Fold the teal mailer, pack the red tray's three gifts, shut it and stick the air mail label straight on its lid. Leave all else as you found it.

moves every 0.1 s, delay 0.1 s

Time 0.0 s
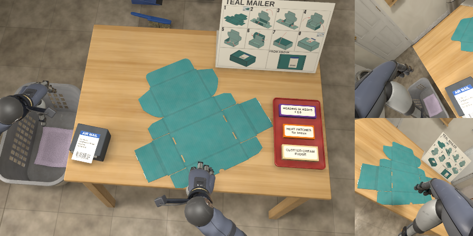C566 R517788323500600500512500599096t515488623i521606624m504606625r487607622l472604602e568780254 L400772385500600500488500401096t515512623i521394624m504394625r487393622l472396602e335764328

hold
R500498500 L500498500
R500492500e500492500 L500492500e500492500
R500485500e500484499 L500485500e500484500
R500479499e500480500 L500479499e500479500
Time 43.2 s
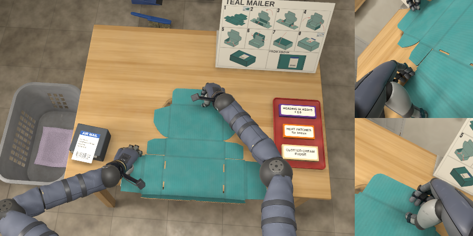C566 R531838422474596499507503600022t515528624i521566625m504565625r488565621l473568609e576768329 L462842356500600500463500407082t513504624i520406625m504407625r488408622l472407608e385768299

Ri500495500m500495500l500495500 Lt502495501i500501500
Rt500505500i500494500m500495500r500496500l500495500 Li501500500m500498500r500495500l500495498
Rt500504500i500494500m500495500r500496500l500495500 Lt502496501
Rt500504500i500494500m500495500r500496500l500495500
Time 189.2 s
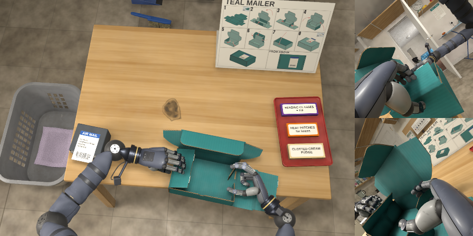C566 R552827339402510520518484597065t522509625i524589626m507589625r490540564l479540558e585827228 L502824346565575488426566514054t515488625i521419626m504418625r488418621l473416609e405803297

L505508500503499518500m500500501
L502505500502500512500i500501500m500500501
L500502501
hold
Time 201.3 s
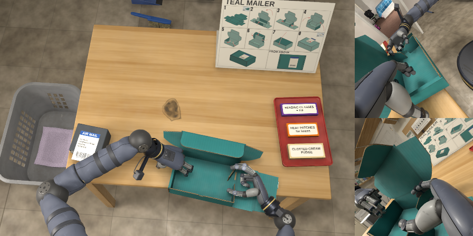C566 R552827338402510520518484597065t522509625i524589626m507589625r490540564l479540558e585827227 L500825347500600500403500522082t515503624i523408625m506403625r490460566l478461560e409784317

L500524500t500488500i500507500m500513500e501506497
L500519500t500487500i500506500m500512500
L500514501t500495500i500505500m500505500
L500513500t500496500m500505500
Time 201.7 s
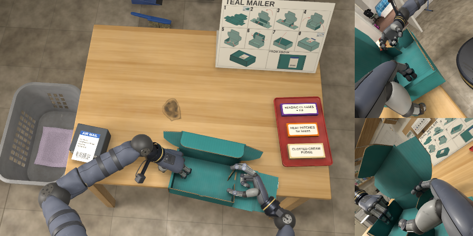C566 R552827338402510520518484597064t523510625i524589626m507589625r490540564l479540558e585826227 L500834347501600500403500522057t515489624i523417625m506417625r490460565l478461560e410788315

L499515500t500501500i500500501m501500500
L498518500t500489499i500504500m500506499r500500502l501500499
L497519500t502472495i499513498m500513497r500499501l501500497
L496520500t503458487i498522495m499521494r499499500
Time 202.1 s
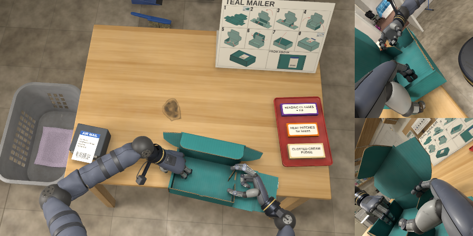C566 R552827338402510520518484597063t523510625i524589626m507589625r490540564l479540558e585826227 L501836347502600503403501523047t515483624i523422626m506421625r490460559l479461559e410789315

L495520499t500507501i500497500m500497501r499500506l500500501
Lt499519503i501489502r500501507l500500502
L495514499t499522503r500502508
L494509499t499511501r500502510
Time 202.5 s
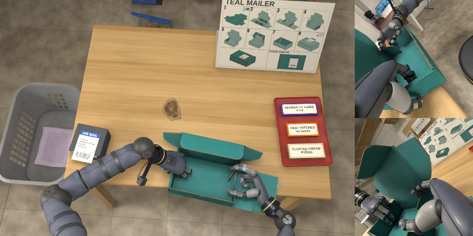C566 R552827338402510520518484597063t523510625i524589626m507589625r490540564l479540558e585826227 L502837347501600504403500523043t515481624i523424625m506423625r490457556l478461559e410789315

L495500499t500501500r500502511
L496491500496500501500r500501510
L498482500r500500509
L499473500r500500505
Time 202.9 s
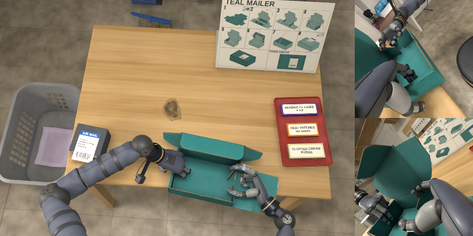C566 R552827338402510520518484597065t523509625i524589626m507589625r490540564l479540558e585827227 L500833347500600501403500523050t515486625i523421626m506421625r490459567l478461560e410788315

L496468500r500500499
L494470502r500500498
L495482502
Lr500500498
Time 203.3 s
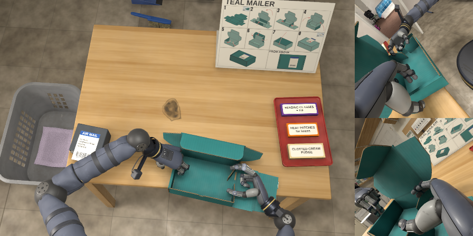C566 R552827338402510520518484597065t523509625i524589626m507589625r490540564l479540558e585827227 L498821347500600500403500523049t515486625i523421626m506421625r490459568l479461559e408783317

hold
hold
R500494499t493515498i500487499m499487499
R500485499501500499500t495531494i499479498m499479497r500501498l500500498
R500479498501499497500t500546486i498473495m499474494r500500497
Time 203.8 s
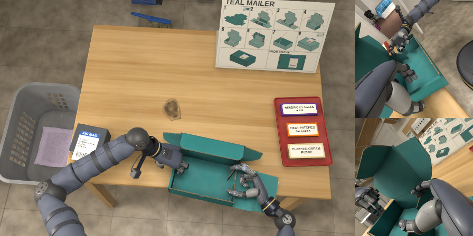C566 R552826338402510520518484597061t519511625i524586626m507587625r490540564l479540558e585826227 L498820348500600500403500523049t515486625i523421626m506421625r490459567l479461559e408783317

R499481497501498493500t498490501i500504500m500504501r500500502l500500501
R493491499501497483500r500500502
R491500501501496481500r500500502l501499502
Rr500500501l500500501
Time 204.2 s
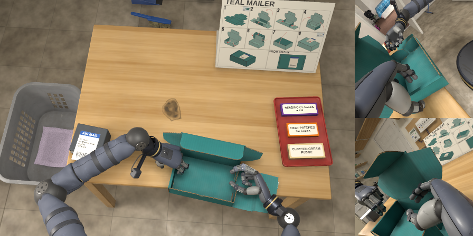C566 R551820337404524517513481597037t516525623i523576625m506577624r490540565l478539558e593824227 L498820348500600500403500523049t515486625i523421626m506421625r490459567l479461559e408783317

hold
hold
hold
R498501500500499496500 L500500500
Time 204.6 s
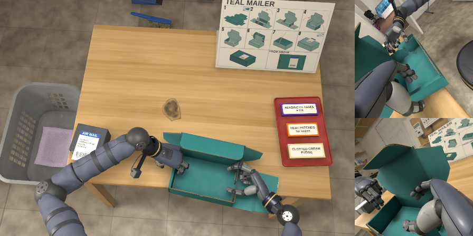C566 R550821337406532515509480598055t514512624i524581625m506582625r490540566l478539559e597823228 L498820348500600500403500523049t515486625i523421626m506421625r490459567l479461559e408783317

R495502500500498491500
R490504501501496482500
R485507502501494474500
R483508504501494470500e514498527
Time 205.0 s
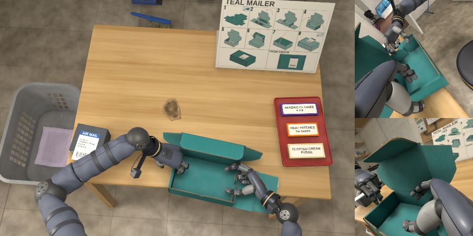C566 R548822337412545512503479598055t515511624i524581625m506582625r490540566l478539559e601821231 L498820348500600500403500523049t515486625i523421626m506421625r490459567l479461559e408783317

R483510505501494469500e505503531
R483512505501493469500e499505535
R483514505501493469500
R483515506501494469500
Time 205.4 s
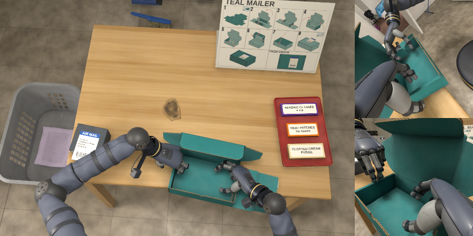C566 R541828339440580505483481597055t515511624i524581625m506582625r490540566l478539559e605822244 L498820348500600500403500523049t515486625i523421626m506421625r490459567l479461559e408783317

R484515506502494469500
R484516505501493470500
R485516505501494472500
R489515503501496482500
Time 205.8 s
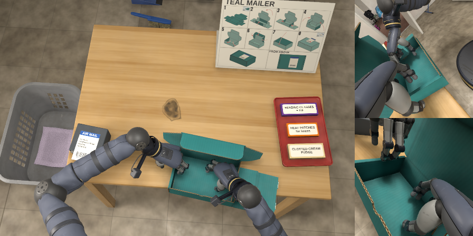C566 R536836341482598501467492594055t515511624i524581625m506582625r490540566l478539559e599824261 L498820348500600500403500523049t515486625i523421626m506421625r490459567l479461559e408783317

R495515501500498492500
R499515500500499497500
R500514500
R500511499
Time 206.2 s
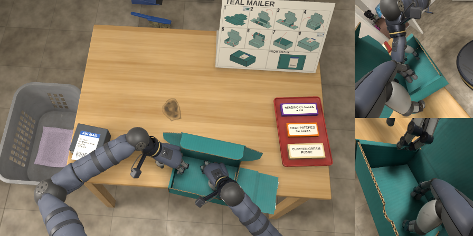C566 R533842342500600502462498593056t514511624i524581625m506582625r490540566l478539559e595824267 L498820348500600500403500523049t515486625i523421626m506421625r490459567l479461559e408783317

R501511499
Rt502501500
hold
R501511499t502502501 L498500502499499499500
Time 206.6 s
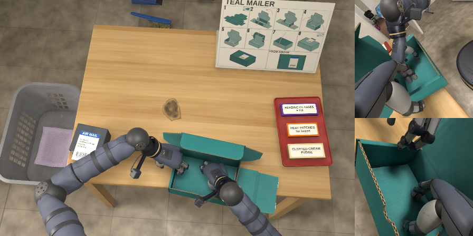C566 R533842342500600501462499593056t514511624i524581625m506582625r490540566l478539559e595824267 L498820347500600500403500523049t515486625i523421626m506421625r490459567l479461559e408783317

R501513499 L485500507493491496500
R501515499 L470501514486484493500
Rt502502501 L463506519482481491500
L464510522481481491500
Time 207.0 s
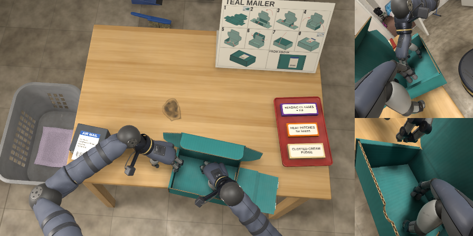C566 R533842342500600501462499593056t514511624i524581625m506582625r490540566l478539559e595824267 L492820350506599490401507510049t515486625i523421626m506421625r490459567l479461559e403783313

Rt503503501 L468512525480481492500
Rt504503501 L474510530479482493500
Rm500500501 L488505535479483495500
L504500539479483496500
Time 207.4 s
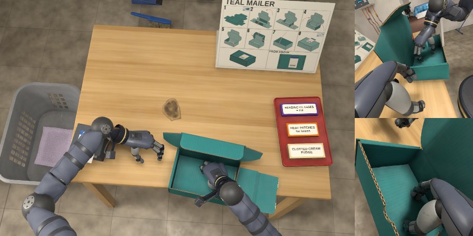C566 R533842342500600501462500593056t514511624i524581625m506582625r490540566l478539559e595824268 L478824359525590465404518478049t515486625i523421626m506421625r490459567l479461559e400786308

L522497539479484498500
Rt505504501 L535495536480485499500e538496530
L543493535480485500500e542492530
Rt505505501 L545493533480485501500e543491527
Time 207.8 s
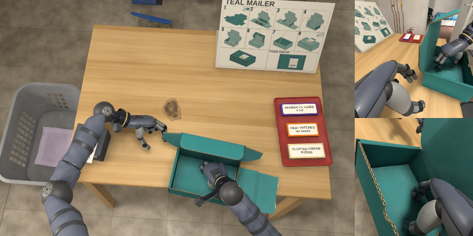C566 R533842342500600501462499593056t514511624i524581625m506581625r490540566l478539559e595824267 L486822374539575446414510451049t515486625i523421626m506421625r490459567l479461559e414786319

Rm500501500 L539495519486489501500
L530498505493494501500
R501516499t505505501 L516500499
hold
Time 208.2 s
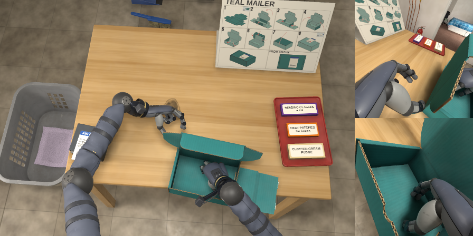C566 R533842342500600501462500592055t514511624i524581625m506582625r490540566l478539559e595824268 L503819382548562438423497437049t515486625i523421626m506421625r490459567l479461560e428784326

hold
L500502502
hold
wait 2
Rm500501501 L500502503
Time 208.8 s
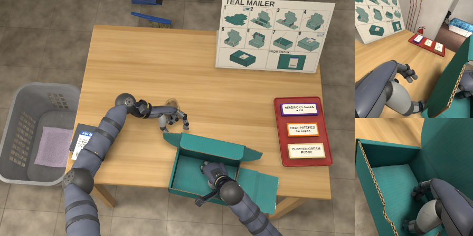C566 R533842342501600500462500592055t514511625i524581625m506582625r490540566l478539559e595824268 L505819381548563439423497436049t515486625i523421626m506421625r490459567l479461559e428785326

Rt506506500
hold
hold
L501501497
